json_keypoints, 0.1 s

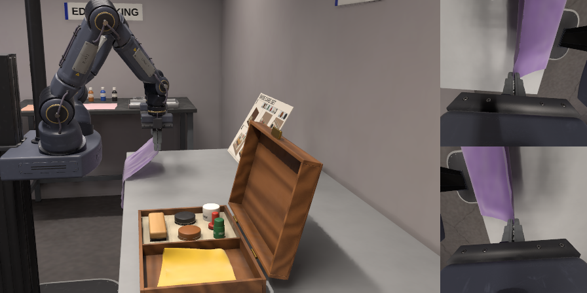R 390 -148 967, -1 0 -100, 100 1 -1, 2. L 388 118 968, -1 0 -100, -100 0 1, 2. Base. Camera 323 -1783 1366, 17 96 -24, 98 -18 1
{"right": {"points": [391.0, -147.3, 1087.3, 378.9, -147.7, 967.5, 400.6, -147.6, 967.2]}, "left": {"points": [389.2, 118.0, 1088.2, 377.5, 118.2, 968.3, 399.3, 118.3, 968.2]}, "base": [0.0, 0.0, 0.000]}

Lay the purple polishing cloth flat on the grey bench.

{"right": {"points": [439.7, -147.1, 1066.2, 429.5, -147.6, 946.2, 449.5, -147.5, 946.1]}, "left": {"points": [437.1, 119.2, 1066.5, 426.8, 119.5, 946.5, 447.3, 119.6, 946.5]}}
